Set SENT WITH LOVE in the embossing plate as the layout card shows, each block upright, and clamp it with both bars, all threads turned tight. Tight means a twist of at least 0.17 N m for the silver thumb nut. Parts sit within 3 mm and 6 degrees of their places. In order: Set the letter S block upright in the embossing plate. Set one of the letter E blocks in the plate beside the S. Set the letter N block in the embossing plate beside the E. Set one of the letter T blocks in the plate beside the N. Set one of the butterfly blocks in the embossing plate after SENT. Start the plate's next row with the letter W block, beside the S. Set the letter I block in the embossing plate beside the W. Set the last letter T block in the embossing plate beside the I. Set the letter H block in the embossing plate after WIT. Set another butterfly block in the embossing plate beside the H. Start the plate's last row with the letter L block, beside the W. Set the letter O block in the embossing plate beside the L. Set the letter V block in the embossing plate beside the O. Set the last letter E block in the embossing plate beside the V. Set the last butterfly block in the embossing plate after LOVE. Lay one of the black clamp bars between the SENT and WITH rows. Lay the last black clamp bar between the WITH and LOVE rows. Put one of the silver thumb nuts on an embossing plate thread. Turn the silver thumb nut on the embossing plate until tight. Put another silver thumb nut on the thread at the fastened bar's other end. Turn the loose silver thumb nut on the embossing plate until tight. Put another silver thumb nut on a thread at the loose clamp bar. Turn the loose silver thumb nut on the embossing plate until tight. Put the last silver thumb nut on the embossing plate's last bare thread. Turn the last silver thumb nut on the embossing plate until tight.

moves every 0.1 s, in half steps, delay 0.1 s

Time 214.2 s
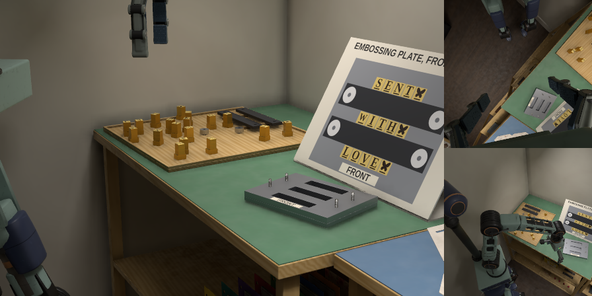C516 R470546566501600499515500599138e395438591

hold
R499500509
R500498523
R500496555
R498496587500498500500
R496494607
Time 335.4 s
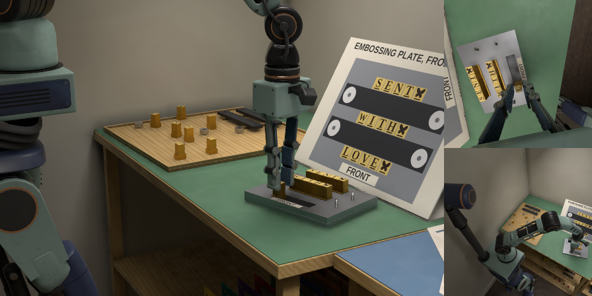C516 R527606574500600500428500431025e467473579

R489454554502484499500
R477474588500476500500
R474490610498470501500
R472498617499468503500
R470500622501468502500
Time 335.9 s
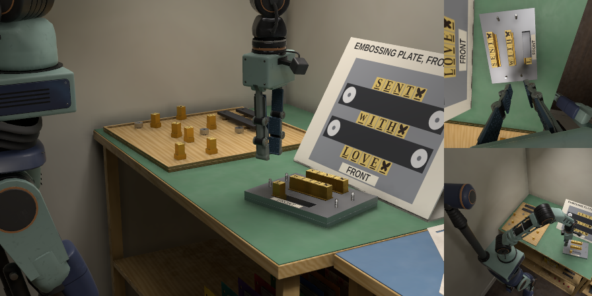C516 R522597594501600500443500418033e462463587

R472500622502468499500
R470500618500468500500
R470500622501466502500
R471500620501468502500
R471500620503468501500
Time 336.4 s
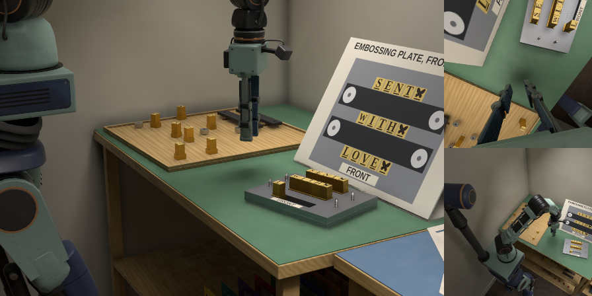C516 R514597628500600499470499404033e463460602

R472500622502466499500
R470500618500468500500
R470500622500468500500
R472500622501468502500e507512563
R473500619501468502500
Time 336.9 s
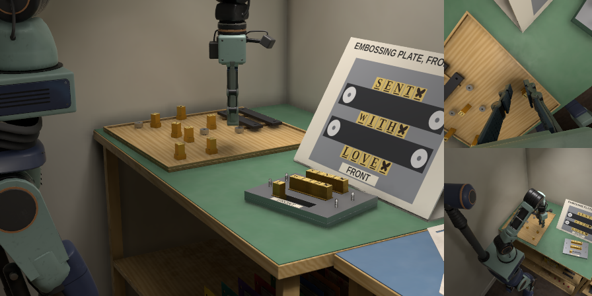C516 R506597661500600499501499400033e465461618

R472500622502466499500
R472500622502468499500
R471500620502468499500
R474504615500468500500
R473510608500470500500
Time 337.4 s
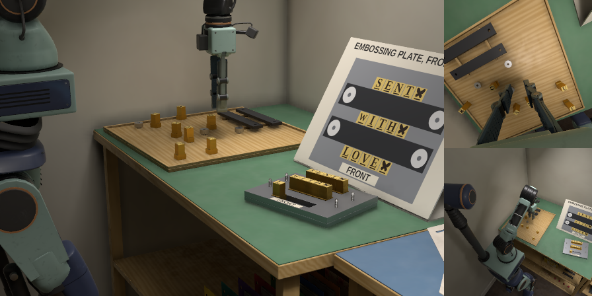C516 R498597693500600499531499405033e467467635

R479516587502478499500
R487520555502486499500
R494516527502492499500
R497510510
hold
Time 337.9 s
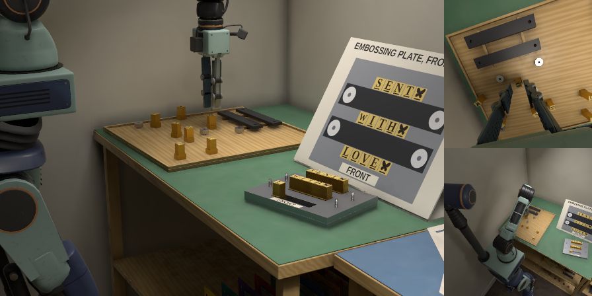C516 R494601710500600499546499411033e469475647

hold
hold
hold
hold
R504510501
R506520500
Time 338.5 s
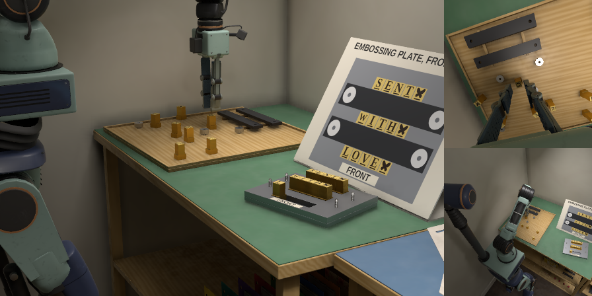C516 R493602710500600500546500411033e469475647

R504530499
R502534499
R499530498
R500520500
hold
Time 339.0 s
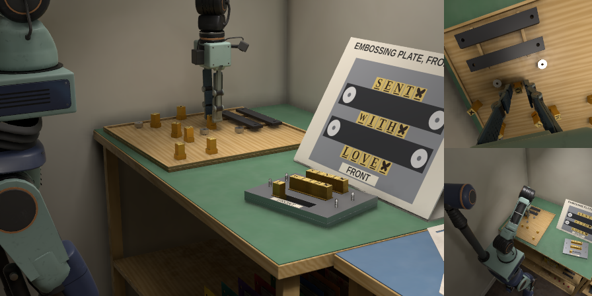C516 R494609710500600500546500411033e471480649

R500502500
hold
R500500500500500500468
hold
hold
hold
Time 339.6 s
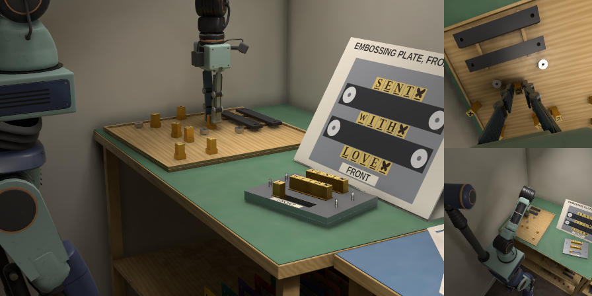C516 R494610710500600500545500411020e471480650

hold
hold
hold
hold
R500488500
R500472500
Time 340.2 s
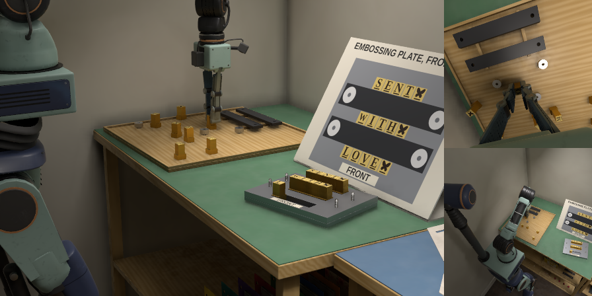C516 R494610710500600500545500411015e471480650

R499446498
R502428493501502502500
R507434470501508502500
R515454444500514500500
R523478412500522500500
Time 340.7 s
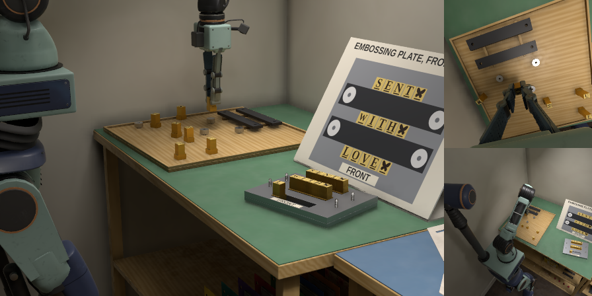C516 R495596707500600500543500410015e468471644

R530492388498530501500
R531498380499532503500
R531500380501532502500
R529500380500532500500
R531500380498532501500
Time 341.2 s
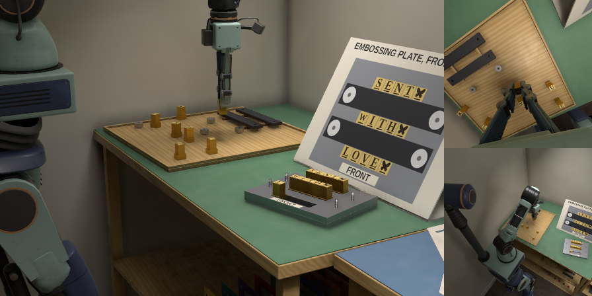C516 R503593679500600501518501402015e466463626

R532498382498530501500
R531500380498530501500
R531500380498532501500
R531500380498532501500
R531500380497532499500
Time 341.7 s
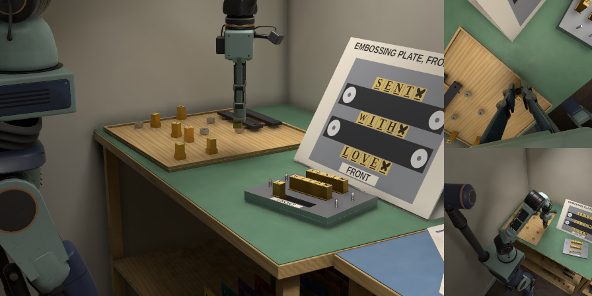C516 R511593646500600500489500401015e463459610

R531498380499532498500
R533498379500532500500
R533500379500532500500
R530502382498530501500
R530500378497530499500
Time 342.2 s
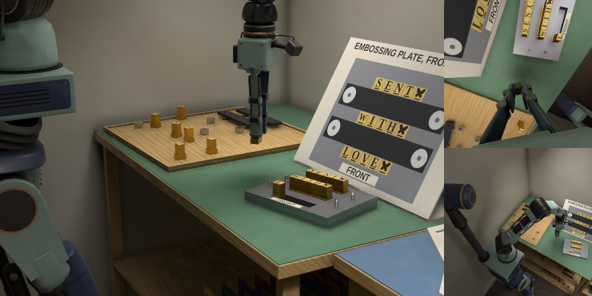C516 R520593613500600501460501408015e462460595

R531498380499532498500
R533500379499532498500
R530504388498530501500e509526463
R527510398498526501500e512530468
R520524430499518498500e516532473
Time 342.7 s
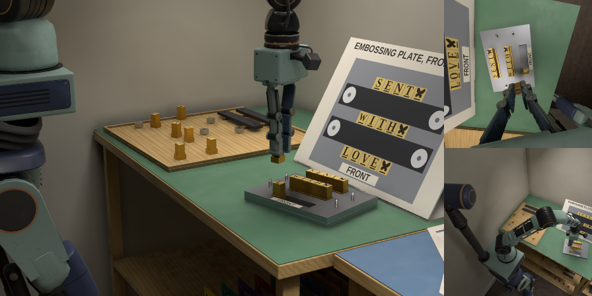C516 R529594580500600500435500424015e463466582

R512540454499512498500
R506546481
R501540496
R500524500
R499512503
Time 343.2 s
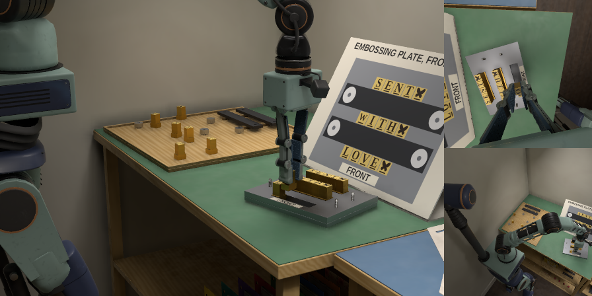C516 R532603569500600500428500431015e467474577

R501504502
hold
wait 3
R498502501
R496506501
R497508503
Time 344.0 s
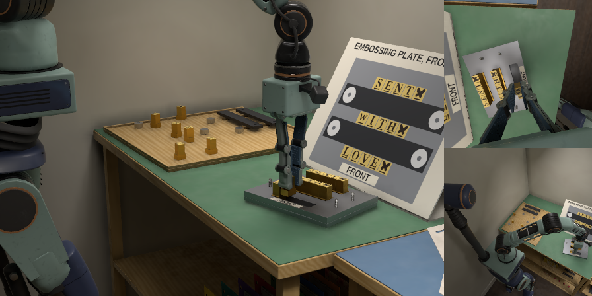C516 R532605569500600500428500431015e468475577

R499508503
R498512501
R498514501
R499512503
R500508500
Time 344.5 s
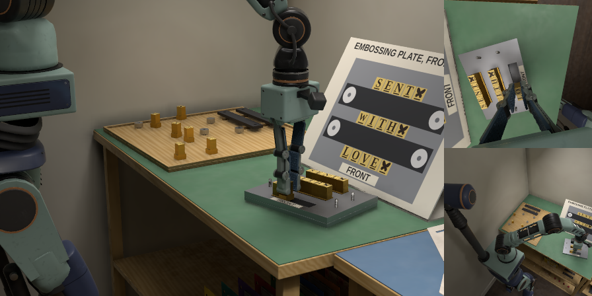C516 R531608570500600500428500431015e469476577

R500504500
R500502500
hold
hold
R500500500500500500510
R500500500500500500509
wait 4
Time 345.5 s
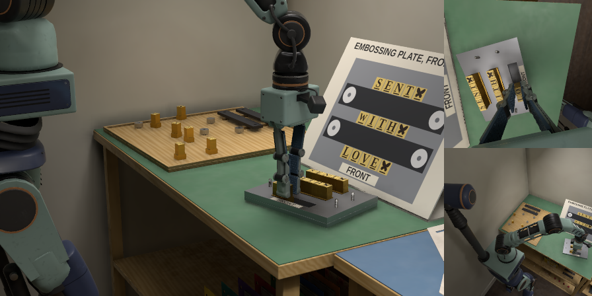C516 R531609570500600500428500431015e469477577

hold
hold
hold
hold
R500486500
R499470503500502500500
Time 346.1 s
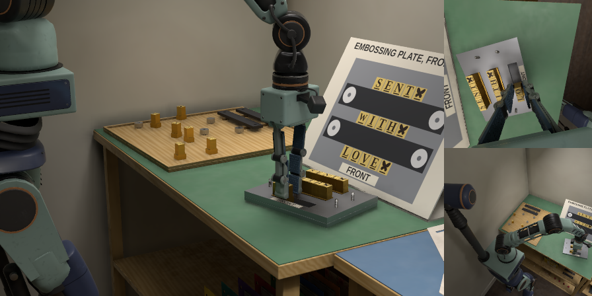C516 R531609570500600500428500431025e469477577

R493452511500508500500
R486444528500518500508
R472456560500540500500
R455476591501562502500
R446492609499574503500
